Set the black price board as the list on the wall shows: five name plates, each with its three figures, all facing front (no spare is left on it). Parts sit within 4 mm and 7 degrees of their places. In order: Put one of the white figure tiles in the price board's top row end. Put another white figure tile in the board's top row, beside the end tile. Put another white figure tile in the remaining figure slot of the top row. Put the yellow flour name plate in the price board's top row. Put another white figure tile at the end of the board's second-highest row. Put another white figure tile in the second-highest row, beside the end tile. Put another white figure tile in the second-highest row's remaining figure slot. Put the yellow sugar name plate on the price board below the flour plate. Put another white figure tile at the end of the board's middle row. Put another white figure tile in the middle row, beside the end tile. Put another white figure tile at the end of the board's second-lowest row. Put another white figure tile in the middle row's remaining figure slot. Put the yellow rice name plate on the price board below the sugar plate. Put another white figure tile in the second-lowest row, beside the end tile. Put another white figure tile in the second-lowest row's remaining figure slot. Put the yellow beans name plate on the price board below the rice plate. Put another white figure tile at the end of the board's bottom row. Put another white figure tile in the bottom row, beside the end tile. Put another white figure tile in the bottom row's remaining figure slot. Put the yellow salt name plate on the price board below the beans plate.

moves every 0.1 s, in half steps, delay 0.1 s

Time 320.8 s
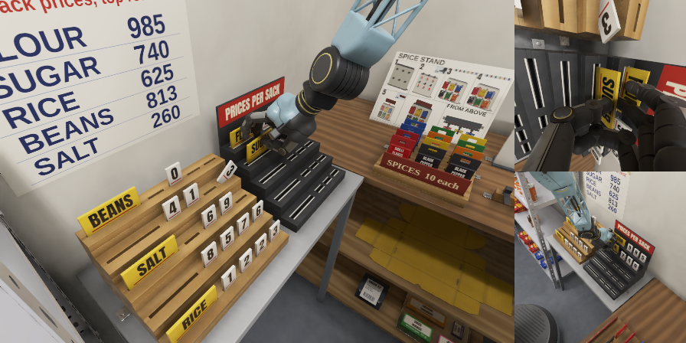C538 R505599408455580540435440547000t500508665i530550678m500529680r470475619e587442356

R497508498
R498506496
R496504495
R496504495
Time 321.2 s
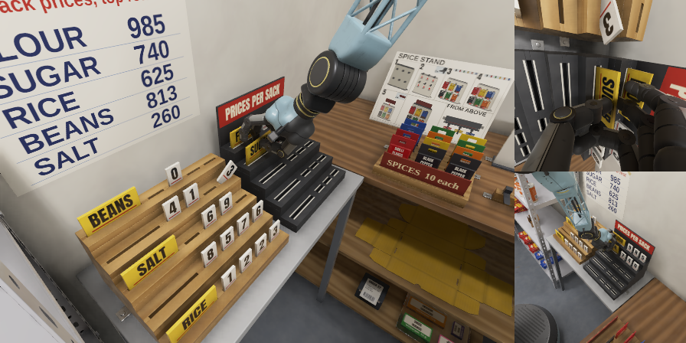C538 R504600407455579540435439546000t500508665i530550678m500529680r470475619e586443357

R497506498497500500500
R500508503495500504500
R502510504495500504500
R502510504496500505500
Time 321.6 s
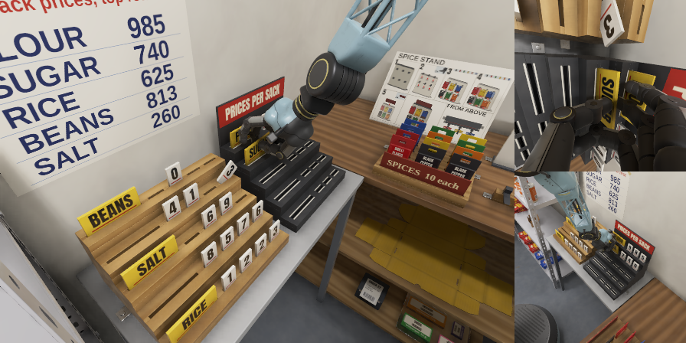C538 R504602408453580538436440548000t500508665i530550678m500529680r470475619e588445359

R500508503498498503500
R502506501498500503500
R502504501
hold
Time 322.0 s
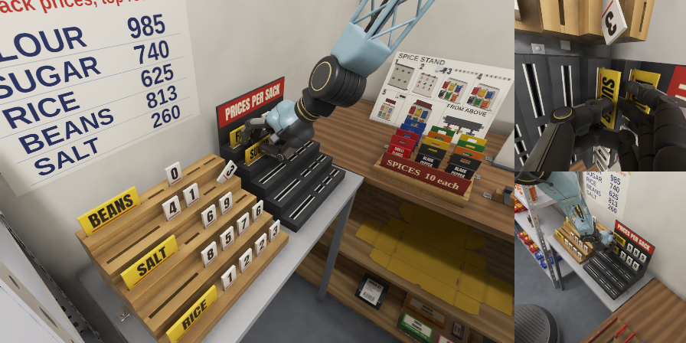C538 R504603408452580537438439549000t500508665i530550678m500529680r470475619e591448361

hold
hold
Rt500502498m500504500
Rt500502497
Rt500503496m500504500
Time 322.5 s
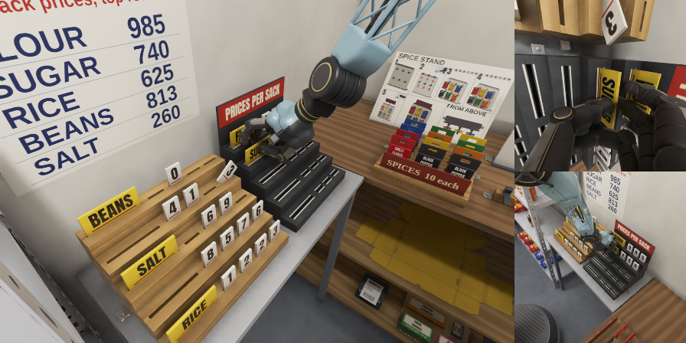C538 R504603408452580537438439549000t500509664i530550678m500532680r470475619e591448361

Rm500504500
Rt500500499
Rt500499501
Rm500502499
Rm500502499
hold
Rm500500499
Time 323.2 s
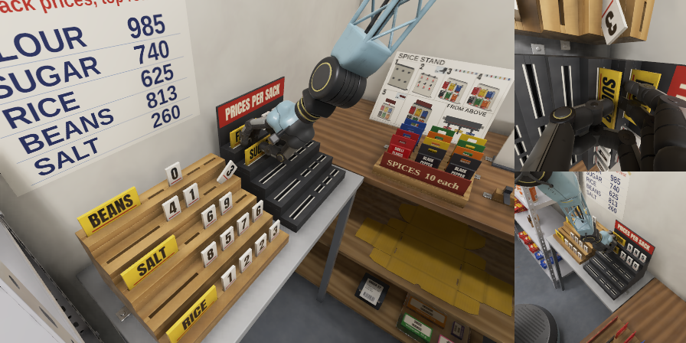C538 R504603408452580537438439549003t500509662i530550678m500536678r470475619e591448361

Rm500500499
hold
R500496500
R500478500
R501458496
R506456479
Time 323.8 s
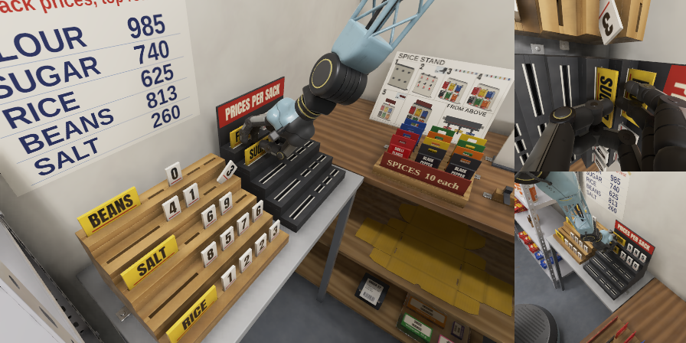C538 R504599408452579537438439549004t500509662i530550678m500536678r470475619e592444359

R510470457
R500494432
R484514409
R473524401
